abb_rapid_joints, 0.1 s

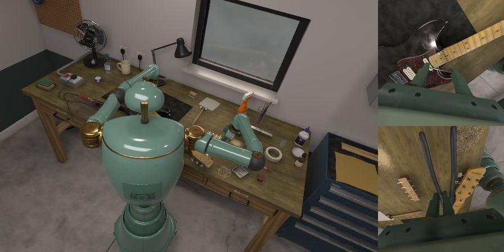R joints 93 123 -90 128 135 -94 148, 227 -461 146, 13 30 -95, -89 45 1, 9. L joints 93 -9 -68 42 117 -128 4, 570 -28 190, 0 -1 -100, -100 1 0, 54. Torso joints 367. Base. Camera -763 -50 1225, 71 -14 -69, -7 -99 12
T_ROB_R: MoveAbsJ [93.2,123.2,-89.6,128.1,135.3,-94.4,148.0], vmax, fine, tool0;
T_ROB_R: g_MoveTo 9.2;
T_ROB_L: MoveAbsJ [92.9,-9.0,-67.6,41.9,117.3,-128.4,3.7], vmax, fine, tool0;
T_ROB_L: g_MoveTo 53.7;
Set_torso [367.4];
Set_base [0.0,0.0,0.0];

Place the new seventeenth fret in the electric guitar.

T_ROB_R: MoveAbsJ [93.3,123.4,-89.6,128.0,135.5,-94.5,147.7], vmax, fine, tool0;
T_ROB_R: g_MoveTo 0.4;
T_ROB_L: MoveAbsJ [92.9,-9.1,-67.7,41.9,117.3,-128.5,3.9], vmax, fine, tool0;
T_ROB_L: g_MoveTo 50.9;
Set_base [8.0,15.1,4.9];
